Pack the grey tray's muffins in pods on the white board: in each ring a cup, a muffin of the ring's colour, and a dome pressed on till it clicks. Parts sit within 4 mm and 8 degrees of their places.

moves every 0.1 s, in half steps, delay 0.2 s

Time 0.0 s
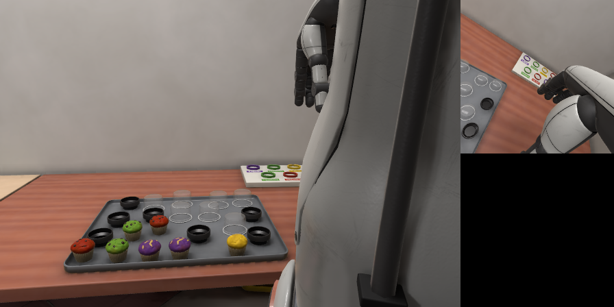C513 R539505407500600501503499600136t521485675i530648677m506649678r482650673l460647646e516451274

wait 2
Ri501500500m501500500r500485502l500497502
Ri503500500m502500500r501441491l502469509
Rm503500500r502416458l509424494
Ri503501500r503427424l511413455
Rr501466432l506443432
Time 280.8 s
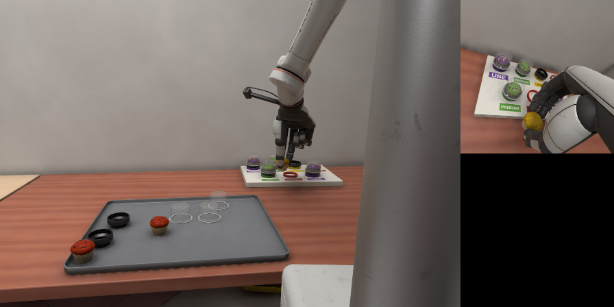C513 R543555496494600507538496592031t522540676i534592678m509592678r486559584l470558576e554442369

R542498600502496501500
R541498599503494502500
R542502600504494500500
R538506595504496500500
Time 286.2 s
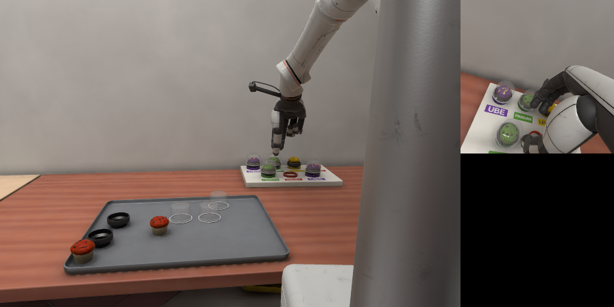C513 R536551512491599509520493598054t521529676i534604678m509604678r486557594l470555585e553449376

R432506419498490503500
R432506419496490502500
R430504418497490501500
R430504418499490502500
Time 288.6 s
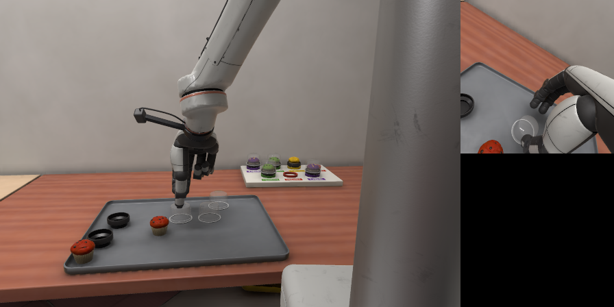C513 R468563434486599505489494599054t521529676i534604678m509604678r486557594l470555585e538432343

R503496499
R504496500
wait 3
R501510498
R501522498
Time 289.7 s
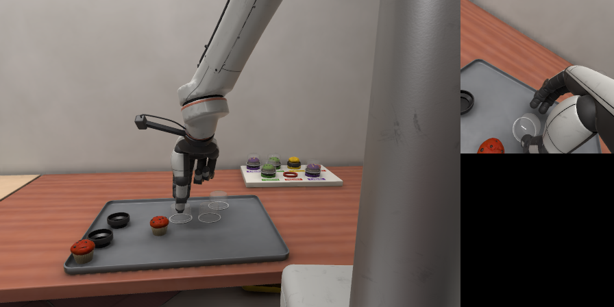C513 R468569434486599505489494599054t521529676i534604678m509604678r486557594l470555585e535434346

hold
R501500498
hold
hold
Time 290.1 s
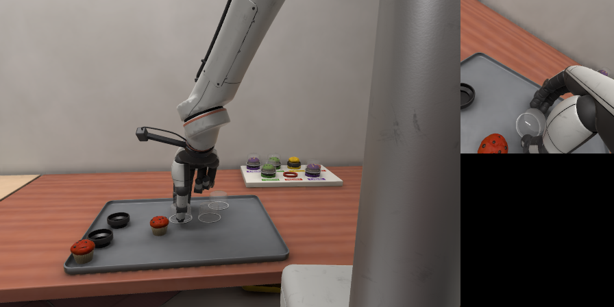C513 R468572434486599505489494599054t521529676i534604678m509604678r486557594l470555585e533435348

Rt500502500i500497500m500498500
Rt500504500i500495500m500495500
hold
Rt500504500i500495500m500495500
Rt500499500i499500500m500495500
Rt500501500i500499500m500499500
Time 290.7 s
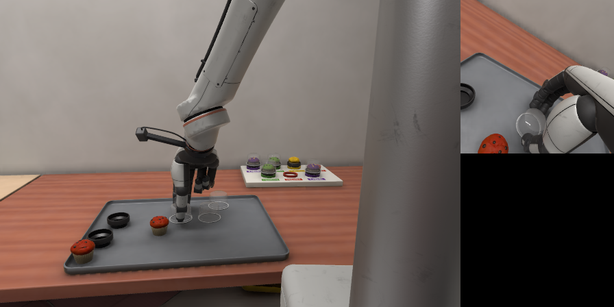C513 R468573434486599505489494599047t521531676i534599678m509600678r486557594l470555585e533435348

Rt500505499i500498499m500499499r500500498l500500498
Rt500508499r500500496l501500496
R501496498i500497499m500498499
R501484498i499497500r500500496l501501496
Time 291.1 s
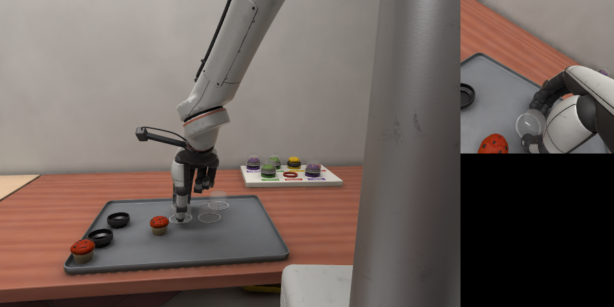C513 R468572434486599505489494599046t521532676i534599678m509599678r486557593l470555584e533435348

R503466499r500500496l501501496
R504438500i499496500m500497500r499500496
R510420506t501505499r499501496l500501497
R531424530500504500500
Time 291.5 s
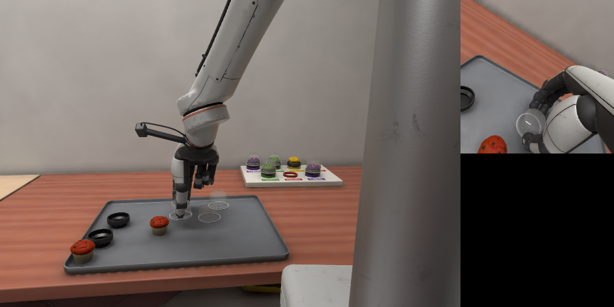C513 R468568434486599505489494599044t521533676i533598678m509599677r486557587l470556578e537433344

R552442557498508499500t501506499i500496499m500497499r500501497l500501497
R564464571497508501500
R569480576500508500500r500502498l500501498
R572490578502508501500
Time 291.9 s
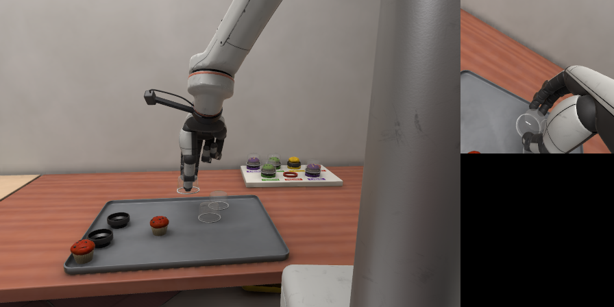C513 R476553443486599505493494600043t521533676i534597678m509598678r486558584l470558575e544430342

R572494578500510500500
R572496578501510498500
R572496578503510499500
R573496577503510499500
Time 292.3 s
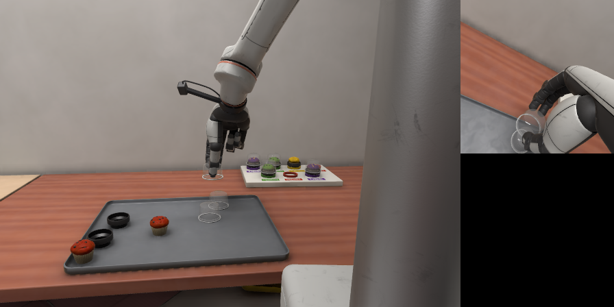C513 R491551461486599505499495600042t521534676i534597678m509597677r486559582l469559574e546433350

R574494579503510499500
R572494578503510499500
R572494578501510498500
R574494579501510498500
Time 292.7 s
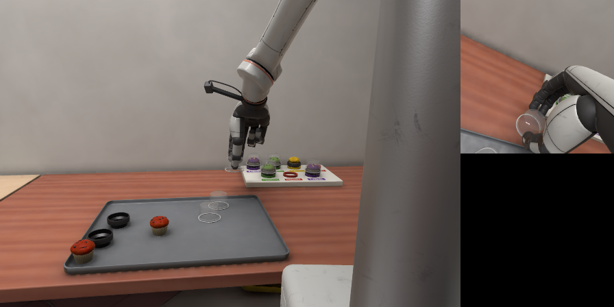C513 R507551478486599507506494600041t521534676i534597678m509597677r486559582l469559574e548437359

R574496579503510499500
R573496577503510499500
R572494578503510499500
R572494578503510499500
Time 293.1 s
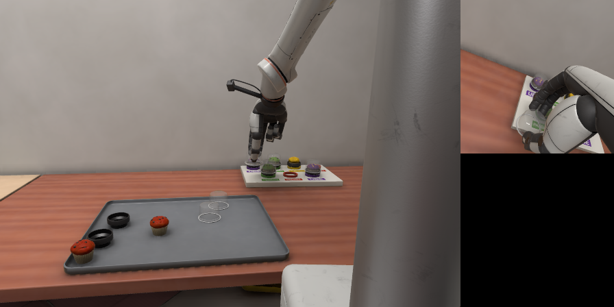C513 R522551496487599507513495599041t521535676i534597678m509597677r486559582l469559574e552443369

R574496579503510499500
R572498578503510499500
R572498578503510499500
R571498580503510499500
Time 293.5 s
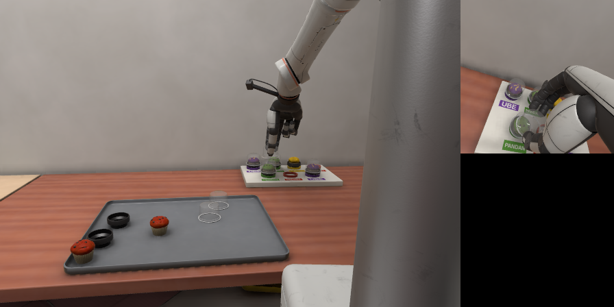C513 R538550514487599508520495598040t522535676i534597678m509597677r486559582l469559574e556453381

R571500580503510499500
R568506573503510499500
R559512566504508498500
R540518545504506498500
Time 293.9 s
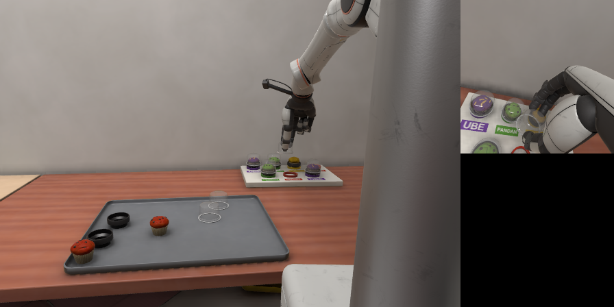C513 R553550531487599508527495596040t522535676i534597678m509597677r486559582l469559574e561468393

R522520525
R508512510503502499500
hold
hold
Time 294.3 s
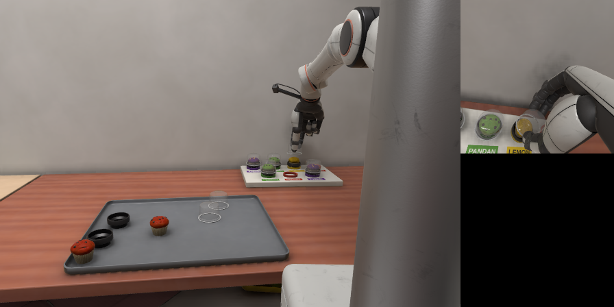C513 R561555540488599509530495595040t522535676i534596678m509597677r486559582l469559574e563479398

hold
R501498498
R501500498
R501512498
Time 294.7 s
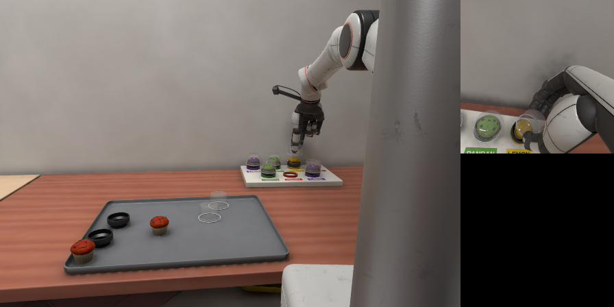C513 R561554540489599510530494595040t522535676i534596678m509597677r486559582l469559574e563479398

R500526500
R500532500
R501528498
R502522497
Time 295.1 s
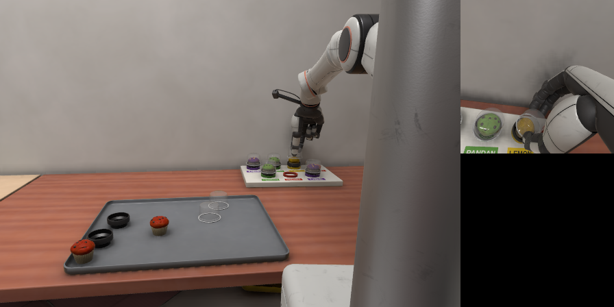C513 R561560541489599510530494595041t521534676i534597678m509597677r486559582l469559574e563481399

R502516497
R501506498
hold
hold
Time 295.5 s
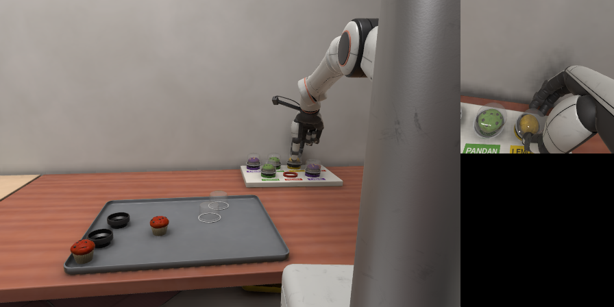C513 R561563541488599510530494595043t521533676i534598678m509598678r486559582l469559574e563482400

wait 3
Rt501504500i499498500m500499500
Rt500501500i500499500m500499500
Rt500499500i500501500m500501500
Rt500498500i500502500m500502500
Rt500498500i500503500m500503500
Rt500498500i500503500m500503500
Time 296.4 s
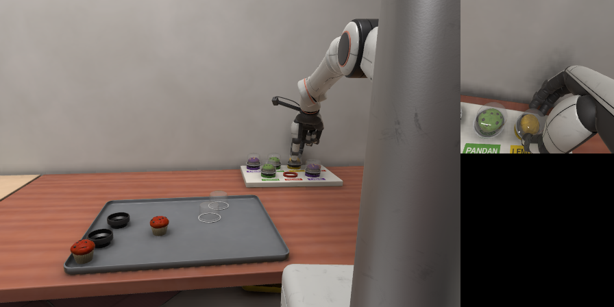C513 R561563541489599510530494595047t521531677i534599678m509598678r486559582l469559574e563482400

Rm500503500r500500501l500500501
Rt500499500i500502500r500498506l500500504
Rt500501500i499501500m500502500l500500505
Rr500500505l501497507
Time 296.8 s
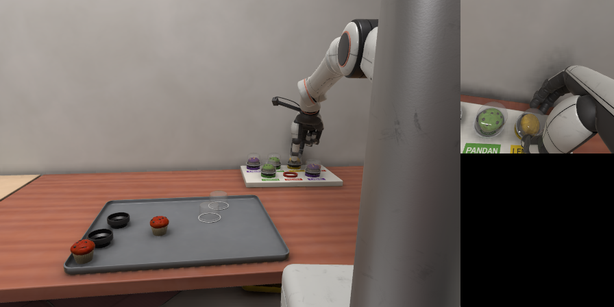C513 R561563541489599510530494595053t521529677i534603678m509603678r486558585l469558576e563482400

R501488498r500501505
R501472498r500500503l500499503
R500460496r500500503l500500502
R500458496t500499500r500499502l501500502
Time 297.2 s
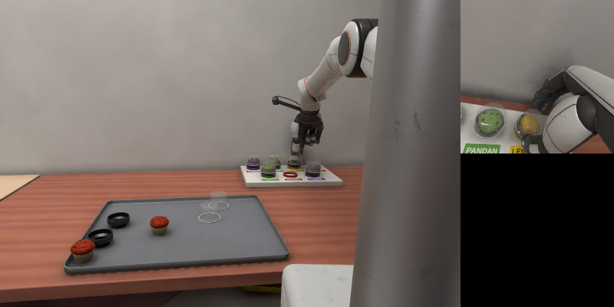C513 R561561541488599510530494595052t521530677i534603678m509604678r486558591l469556582e563481399

R500468496r500499502
Rr500499502
Rl500500501
R501500498
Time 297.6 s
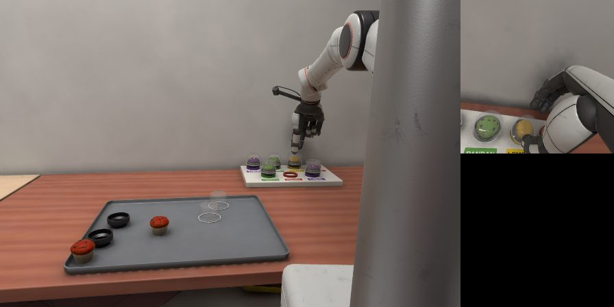C513 R561554540489599510530494595053t521529677i533603678m509604678r486557593l470556584e563479398

hold
hold
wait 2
R500496496
hold
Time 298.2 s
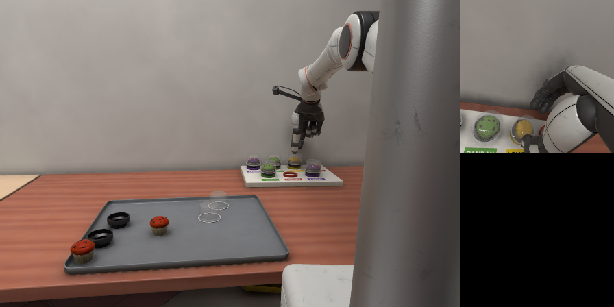C513 R561555541489599510530494595053t521529677i534603678m509604678r486557594l470556585e563479398

R499498497
hold
hold
Rt500503500i500496500m500497500
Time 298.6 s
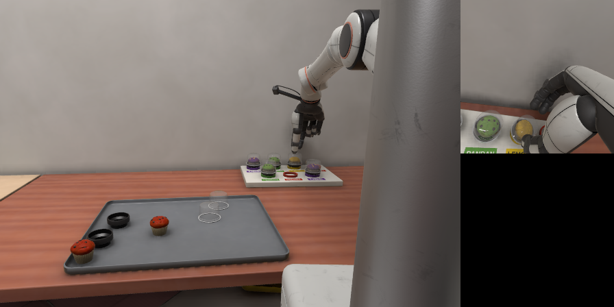C513 R561555540489599510530494595053t521529677i533603678m509604678r486557594l470556585e563479398

R501496498501500498500t500509500i500491500m500492500
Rt500512500i500487500m500488500
R499498497499498497500t500511500i500487500m500488500
R499498497499498495500t500511500i500487500m500488500
